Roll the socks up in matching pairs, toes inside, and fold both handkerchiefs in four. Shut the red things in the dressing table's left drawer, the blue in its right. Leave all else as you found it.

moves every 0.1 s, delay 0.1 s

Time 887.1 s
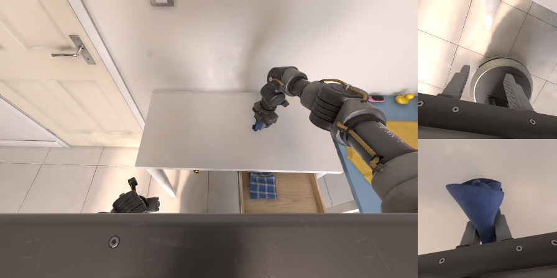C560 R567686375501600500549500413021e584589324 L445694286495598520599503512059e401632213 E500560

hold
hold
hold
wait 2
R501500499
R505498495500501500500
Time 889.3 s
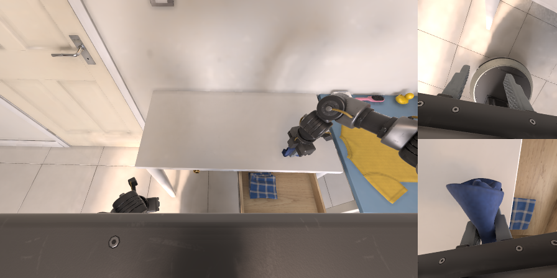C560 R596682334500600500519500402021e635591293 L445694285495598520599503512059e401632213 E500560

R513502465500507500500e521495476
R513503463500506500500
R513504461500506500500
R512505460499506500500
R511506462499506500500
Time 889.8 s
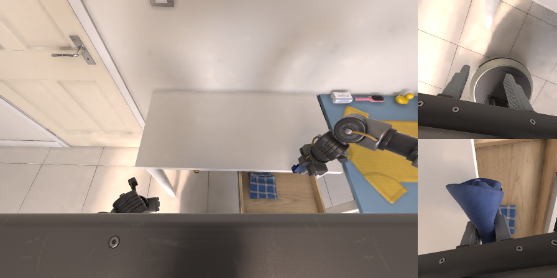C560 R602684314500600500507500400021e645590279 L445695286495598520599503512059e401632213 E500560

R509507466500506501500
R508509470500506501500
R507510475500506500500
R504513482500505500500
R502517488500503500500
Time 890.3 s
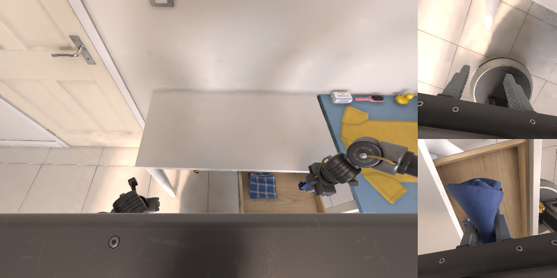C560 R606689299500600500497500400021e650589269 L445695286495598520599503512059e401632213 E500560

R501526492
R501533494
R501537496
R500537497500501500500
R500535498
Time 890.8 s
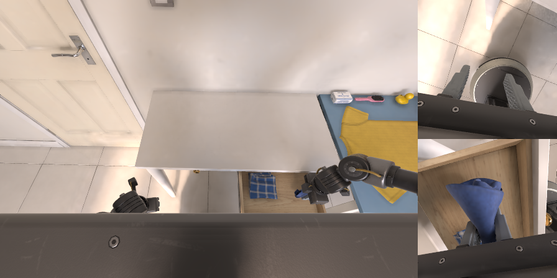C560 R607707296500600500496500400021e646598267 L445695286495598520599503512059e401632213 E500560

R499533498e488517503
R499527499
R500519500
R501509500
hold
